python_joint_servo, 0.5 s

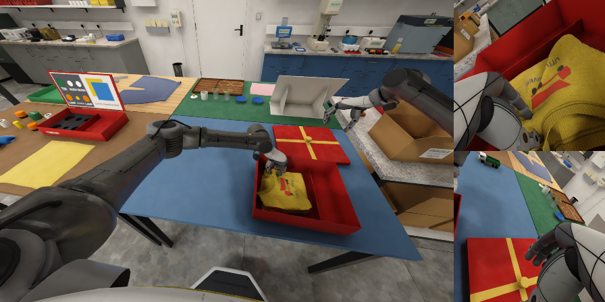R joints 62 63 -45 76 99 -69 -31, 748 -385 223, 0 0 -100, 62 79 0, 64, tips 12 11 134, 25 91 135, 6 91 135, -12 92 131. L joints 71 20 -79 84 88 -46 -20, 590 -148 29, -5 0 -100, 4 100 0, 7, tips 16 -36 134, 17 -71 135, 7 -47 76, -11 -44 67. Torso joints 746. Base. Head 9 46. Camera 137 9 626, 69 10 -72, 15 -99 0
right.servo_j([1.077, 1.103, -0.784, 1.327, 1.735, -1.196, -0.545])
right.gripper.move(0.064)
right.move_thumb(0.012, 0.011, 0.134)
right.move_index(0.025, 0.091, 0.135)
right.move_middle(0.006, 0.091, 0.135)
right.move_ring(-0.012, 0.092, 0.131)
left.servo_j([1.246, 0.343, -1.376, 1.459, 1.545, -0.804, -0.352])
left.gripper.move(0.007)
left.move_thumb(0.016, -0.036, 0.134)
left.move_index(0.017, -0.071, 0.135)
left.move_middle(0.007, -0.047, 0.076)
left.move_ring(-0.011, -0.044, 0.067)
torso.move(0.746)
base.move(0.000, 0.000, 0.000)
head.move(0.149, 0.799)

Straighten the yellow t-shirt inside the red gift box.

right.servo_j([1.077, 1.104, -0.783, 1.329, 1.735, -1.195, -0.544])
right.move_thumb(0.012, 0.010, 0.134)
right.move_middle(0.006, 0.090, 0.135)
left.servo_j([1.269, 0.371, -1.374, 1.521, 1.502, -0.802, -0.293])
left.move_thumb(0.016, -0.035, 0.134)
left.move_middle(0.007, -0.047, 0.078)
left.move_ring(-0.011, -0.044, 0.070)
head.move(0.148, 0.799)
